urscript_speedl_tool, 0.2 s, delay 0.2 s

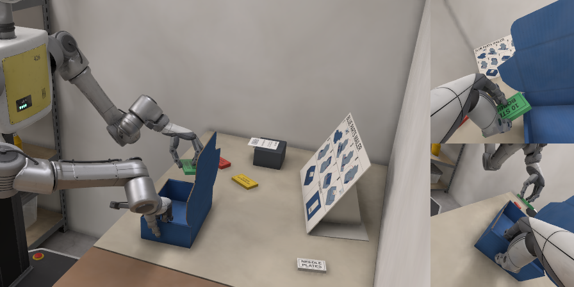R -121 876 1236, 12 99 8, 23 -10 97, 4, tips 17 40 133, 25 60 134, 7 60 134, -11 47 60. L -50 782 1501, 22 95 -22, -97 18 -19, 35, tips 14 -23 134, 24 -68 134, 6 -82 137, -11 -74 131. Base. Camera 1696, 2 43 90, 100 -5 0

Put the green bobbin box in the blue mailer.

speedl(in_tool([0.000, 0.000, 0.000, 0.00, 0.00, 0.00]), a=5) # right
rq_move(254) # right
set_thumb([0.000, 0.000, 0.000]) # right
set_index([0.000, 0.000, 0.000]) # right
set_middle([0.000, 0.000, 0.000]) # right
set_ring([0.000, 0.000, 0.000]) # right
speedl(in_tool([0.221, 0.048, 0.064, -0.06, 0.07, 0.54]), a=5) # left
rq_move(206) # left
set_thumb([0.000, 0.000, 0.000]) # left
set_index([0.000, 0.000, 0.000]) # left
set_middle([0.000, 0.000, 0.000]) # left
set_ring([0.000, 0.005, 0.000]) # left
set_base([0.000, 0.000, 0.00])
